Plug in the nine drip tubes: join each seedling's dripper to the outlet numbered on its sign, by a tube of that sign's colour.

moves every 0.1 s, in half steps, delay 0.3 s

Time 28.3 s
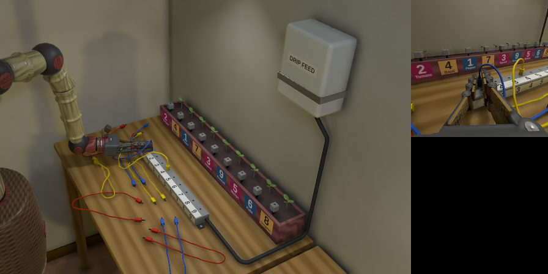C534 R447769633598511518518500402011e369661599

hold
R498492497
hold
hold
hold
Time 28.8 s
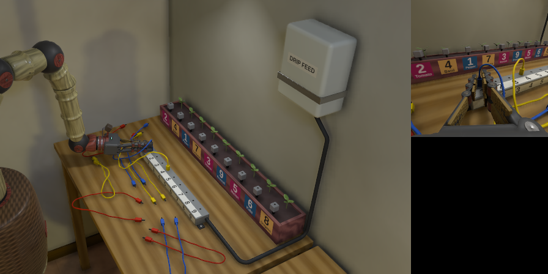C534 R447769633597513518518500402011e369659598

R498494497502500499512
hold
hold
hold
hold
hold
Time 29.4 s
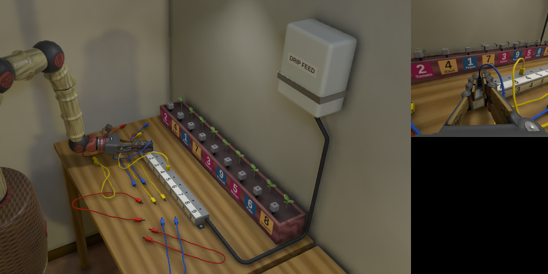C534 R447769633597513519519501402011e369659598

hold
hold
R499498498
R492496496
R479494493
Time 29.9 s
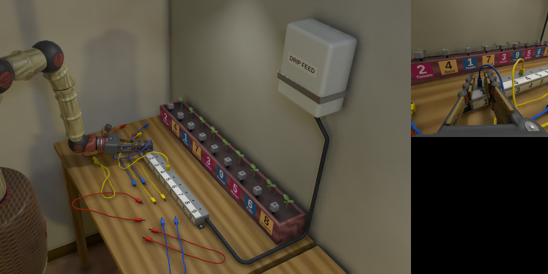C534 R447769633597513519519501402024e369659598

R453488489
R428480483501502502500
R418452486509512508500
R426426497520524515527
R456418522531536524500
